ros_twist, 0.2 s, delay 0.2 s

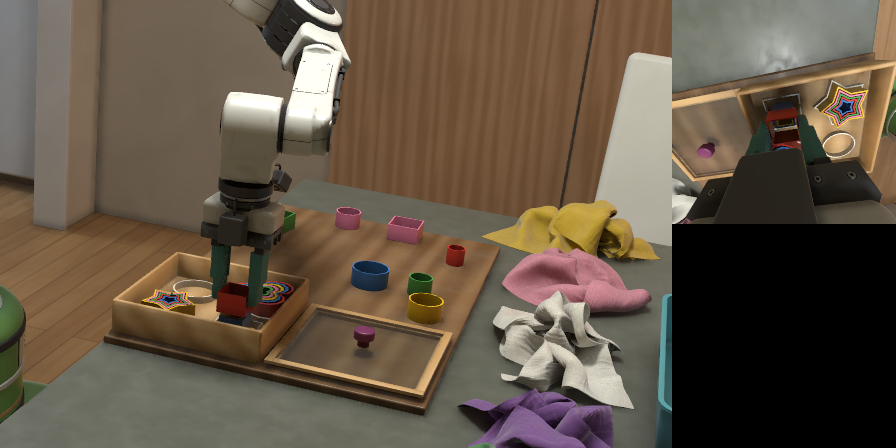R 750 -270 83, 0 0 -100, -99 -15 0, 39. Base. Camera 1384 -1466 643, -37 87 -32, 90 42 11

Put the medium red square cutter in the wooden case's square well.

twist: {linear: {x: -0.002, y: 0.000, z: -0.078}, angular: {x: 0.00, y: 0.00, z: 0.00}}
gripper: {position: 0.036}
cmd_vel: {linear: {x: 0.000, y: 0.000}, angular: {z: 0.00}}
